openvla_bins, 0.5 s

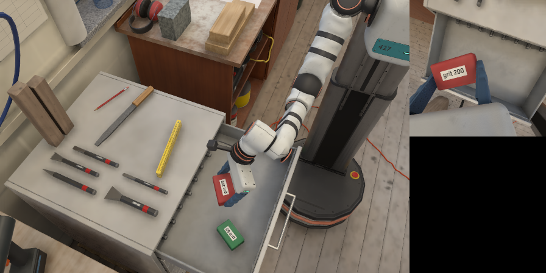R 54 117 999, -41 57 71, -18 -81 55, 89. Camera 1893, -4 -55 -83

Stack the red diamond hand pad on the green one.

141 149 90 124 86 78 211
